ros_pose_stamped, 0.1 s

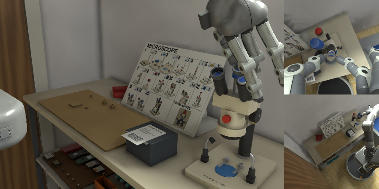R 512 -372 333, 49 0 -87, -42 -88 -24, 28, tips 0 -29 176, 30 95 176, 0 22 178, -30 94 176. Base. Camera -58 -649 473, 66 67 -34, 71 -70 1
pose: {position: {x: 0.5121, y: -0.3720, z: 0.3328}, orientation: {x: -0.937, y: 0.239, z: -0.246, w: 0.065}}
gripper: {position: 0.0279}
thumb: {thumb_x: 0.0000, thumb_y: -0.0291, thumb_z: 0.1755}
index: {index_x: 0.0303, index_y: 0.0951, index_z: 0.1758}
middle: {middle_x: 0.0000, middle_y: 0.0221, middle_z: 0.1777}
ring: {ring_x: -0.0303, ring_y: 0.0941, ring_z: 0.1758}
base: {forward: 0.0000, left: 0.0000, turn_left: 0.000}

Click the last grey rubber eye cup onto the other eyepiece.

pose: {position: {x: 0.5190, y: -0.3701, z: 0.3190}, orientation: {x: -0.937, y: 0.241, z: -0.247, w: 0.062}}
gripper: {position: 0.0130}
thumb: {thumb_x: 0.0000, thumb_y: -0.0236, thumb_z: 0.1746}
index: {index_x: 0.0303, index_y: 0.0956, index_z: 0.1757}
middle: {middle_x: 0.0000, middle_y: 0.0140, middle_z: 0.1753}
base: {forward: -0.0001, left: 0.0000, turn_left: 0.000}
